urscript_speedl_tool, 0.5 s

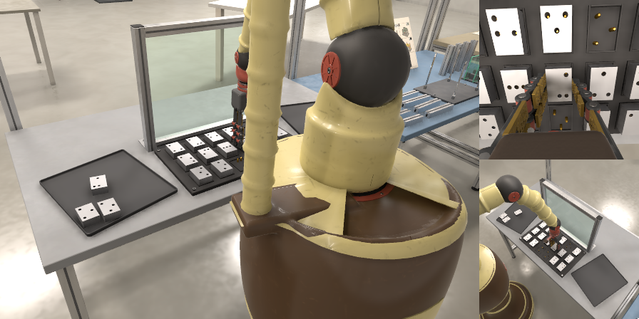R 40 604 1082, 0 100 0, 83 0 56, 41. Base. Camera 648, 2 54 84, 100 -4 0

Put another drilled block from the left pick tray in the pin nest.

speedl(in_tool([0.001, -0.001, -0.011, 0.00, 0.00, 0.00]), a=5)
rq_move(154)
set_base([0.000, 0.000, 0.000])
